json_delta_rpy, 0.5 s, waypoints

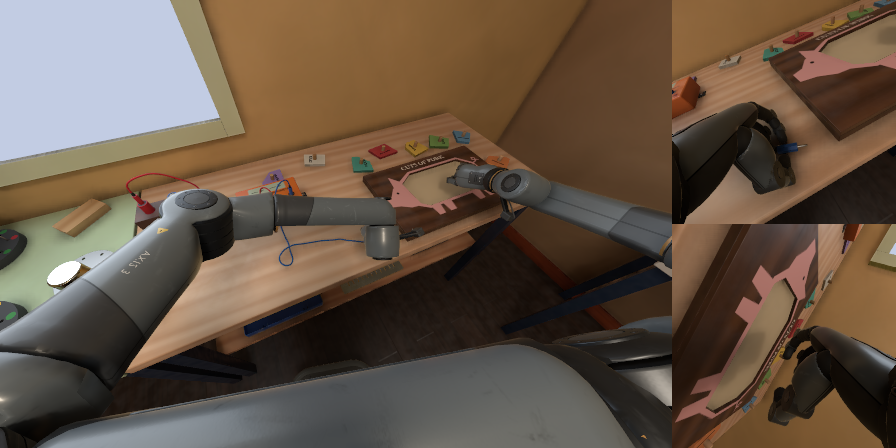R 606 -525 118, 69 -61 -40, 54 79 -28, 28, tips 17 16 108, 27 77 109, 6 44 75, -13 40 66. L 465 -214 -2, -2 -34 -94, -98 -18 8, 8, tips 17 -29 107, 25 -64 108, 6 -44 75, -13 -40 67. Base. Head -9 53. Camera 122 -11 602, 59 -9 -80, -16 -99 0

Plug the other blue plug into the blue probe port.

{"right": {"position": {"x": 0.9, "y": -0.4, "z": -0.9}, "rotation": {"roll": 0.0, "pitch": 0.1, "yaw": 0.0}, "thumb": {"thumb_x": -0.1, "thumb_y": 0.0, "thumb_z": -0.1}, "index": {"index_x": 0.4, "index_y": 0.5, "index_z": 0.0}, "middle": {"middle_x": 0.0, "middle_y": -0.7, "middle_z": -0.1}, "ring": {"ring_x": -0.4, "ring_y": 0.0, "ring_z": -0.6}}, "left": {"position": {"x": -1.0, "y": -0.9, "z": -3.1}, "rotation": {"roll": 0.1, "pitch": 0.3, "yaw": -0.1}, "grip": 0.04, "thumb": {"thumb_x": 1.0, "thumb_y": -3.0, "thumb_z": -1.0}, "index": {"index_x": 0.0, "index_y": 3.0, "index_z": -1.0}, "middle": {"middle_x": 0.0, "middle_y": -0.1, "middle_z": -4.5}, "ring": {"ring_x": 0.0, "ring_y": 0.0, "ring_z": -4.8}}}
